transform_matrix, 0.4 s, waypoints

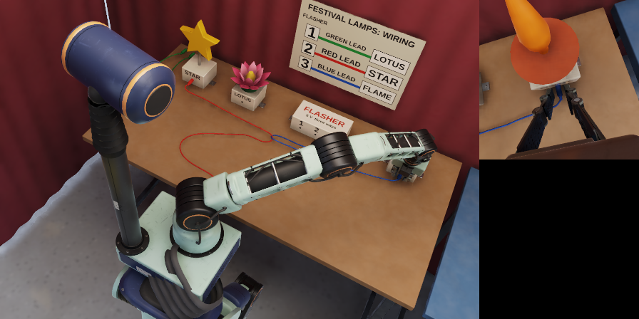R 607 -438 45, 38 0 -93, 0 -100 0, 27. Base. Camera -525 -355 1273, 57 26 -78, 49 -87 7
matrix: 0.926 0.003 0.378 0.607 0.003 -1.000 0.002 -0.438 0.378 0.000 -0.926 0.045; gripper: 0.027
base: 0.000 0.000 0.000

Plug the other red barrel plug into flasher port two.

matrix: 0.926 -0.005 0.377 0.575 -0.006 -1.000 0.000 -0.421 0.377 -0.002 -0.926 0.075
